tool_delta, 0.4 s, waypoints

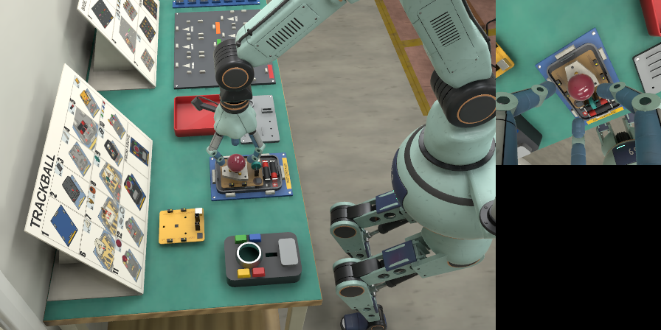R -21 872 748, 1 100 0, 82 -1 57, 57, tips 0 -40 147, 30 17 147, -30 17 147. Base. Camera 972, 0 78 63, 100 -1 0

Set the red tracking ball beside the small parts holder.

R504501502500500500495t500505500i501501500m499500500
